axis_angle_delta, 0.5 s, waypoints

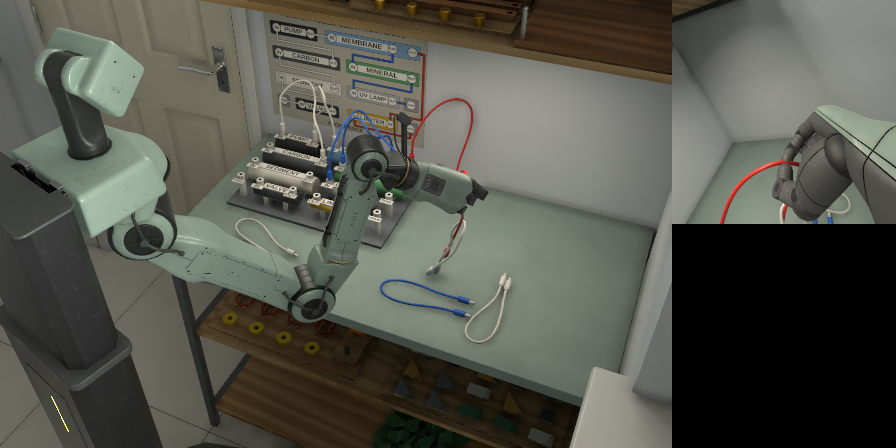R 637 -323 307, 73 9 -68, 9 -100 -3, 0, tips 22 48 128, 25 66 129, 8 54 76, -13 51 68. Base. Camera -414 -946 1249, 55 52 -65, 66 -75 -4

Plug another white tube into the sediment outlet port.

position: 0.5 -2.1 -0.4; rotation: -0.54 0.83 0.12 19.7; thumb: 0.4 2.2 -1.4; index: 0.5 -2.0 -1.4; middle: 0.0 0.0 0.0; ring: 0.0 0.0 0.0
base: 0.0 0.0 0.0
